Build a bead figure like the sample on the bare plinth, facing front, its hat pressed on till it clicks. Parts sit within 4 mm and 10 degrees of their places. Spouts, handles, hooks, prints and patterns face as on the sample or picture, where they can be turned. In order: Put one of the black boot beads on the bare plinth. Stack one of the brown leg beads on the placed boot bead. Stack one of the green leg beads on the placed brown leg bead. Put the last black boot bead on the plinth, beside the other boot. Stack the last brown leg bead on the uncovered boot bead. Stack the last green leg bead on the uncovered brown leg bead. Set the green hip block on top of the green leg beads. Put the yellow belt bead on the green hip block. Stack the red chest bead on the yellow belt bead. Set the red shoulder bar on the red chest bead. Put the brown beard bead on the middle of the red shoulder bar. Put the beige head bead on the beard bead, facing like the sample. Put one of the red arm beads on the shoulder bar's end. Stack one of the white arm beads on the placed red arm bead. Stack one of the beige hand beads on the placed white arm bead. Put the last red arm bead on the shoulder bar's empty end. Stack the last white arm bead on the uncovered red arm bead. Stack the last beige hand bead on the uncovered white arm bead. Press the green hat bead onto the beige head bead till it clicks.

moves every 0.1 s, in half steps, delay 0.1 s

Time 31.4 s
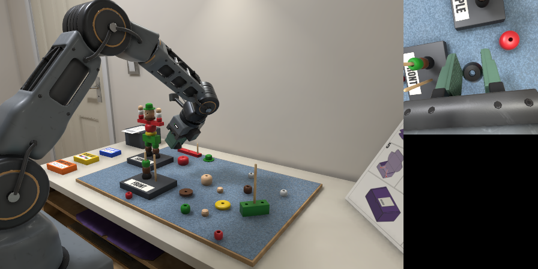C516 R473566465448575541562500578029e450486389

R433482437
R438486452
R454492467
R472496480
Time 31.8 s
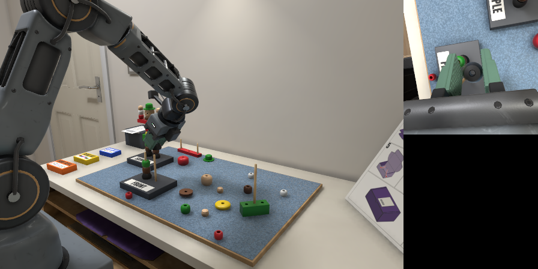C516 R460563453448575541562500579029e440478380

R487498491
hold
hold
hold
R508502488501500501500
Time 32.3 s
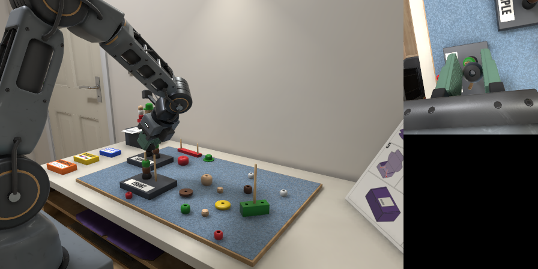C516 R458562452448575541562500579029e439478379

R516502474
R518504471501500501500
R513506477
R508508488
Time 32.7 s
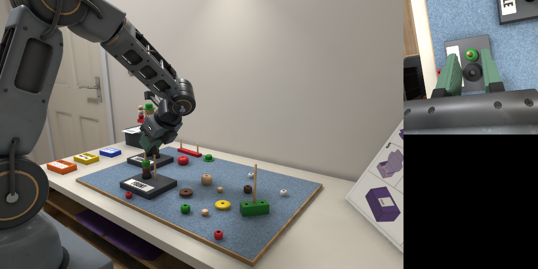C516 R461563447447574542562500579029e440477377

R504508496
R501510499
R501512499
R500522500
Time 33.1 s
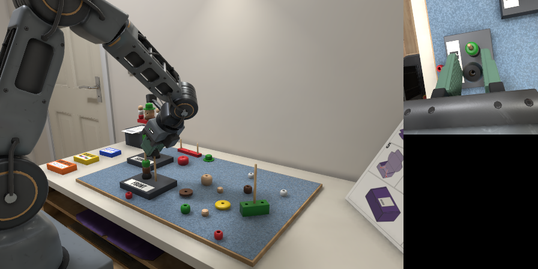C516 R462565446447574541562500579029e441478377

R500532500
R500540500
R500546500
R500548500
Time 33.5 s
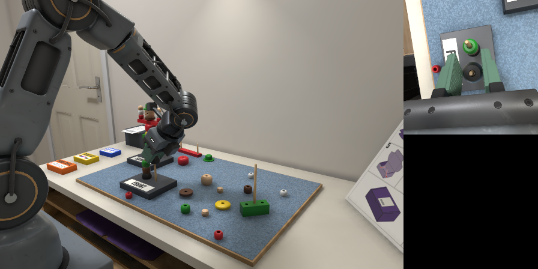C516 R462573446447574541562500579029e445480381

R500548500
R500544500
R500534500
R500520500
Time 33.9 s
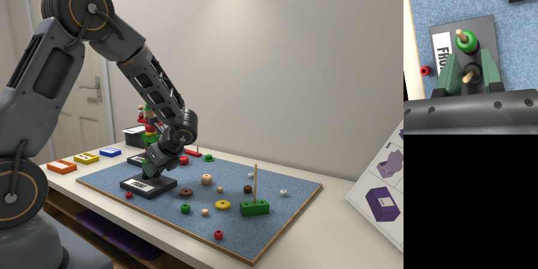C516 R462584447447574541562500579029e449484385

R500510500500500500510
R500504500500500500508
hold
hold
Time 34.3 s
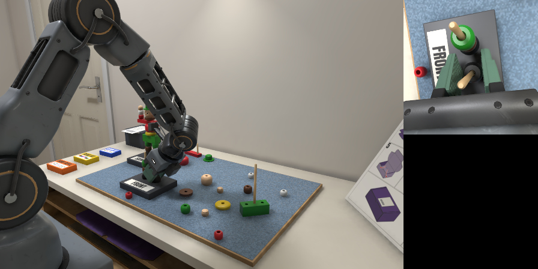C516 R462585447447574541562500579036e450484386

hold
hold
hold
hold
hold
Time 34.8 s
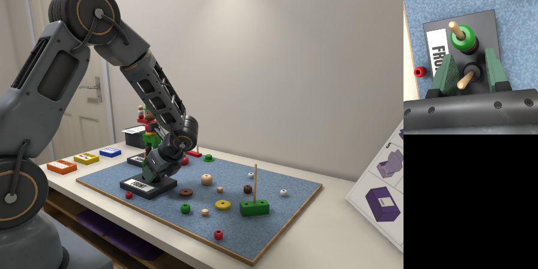C516 R462585447447574541562500579037e450484386

hold
hold
R500482500
R501460499
R507432498
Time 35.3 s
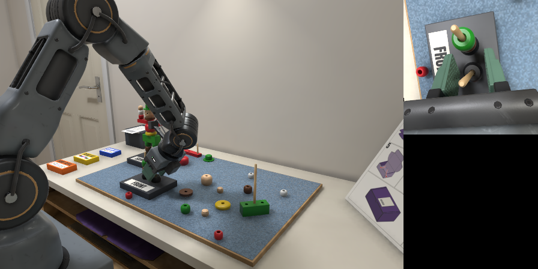C516 R462581446447574542562500579037e448482384

R520418496
R551432492
R580458489500502500503
R598484486500504500500
